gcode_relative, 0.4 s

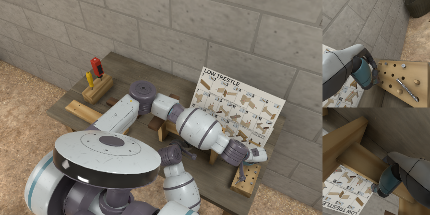R 676 19 99, 98 8 17, 17 2 -99, 24, tips 22 29 150, 31 81 151, 6 66 151. L 652 -285 57, 24 13 -96, -71 70 -8, 0, tips 24 -45 132, 27 -70 135, 8 -54 84. Base. Camera -73 -300 1222, 53 36 -77, 51 -86 -4

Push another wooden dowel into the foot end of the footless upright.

T1 G91 G1 X0.0 Y0.0 Z0.0 A0.0 B0.0 C0.0 S9.6
T2 G91 G1 X0.1 Y0.1 Z12.0
T2 M100 (middle) 0.0 0.0 1.1
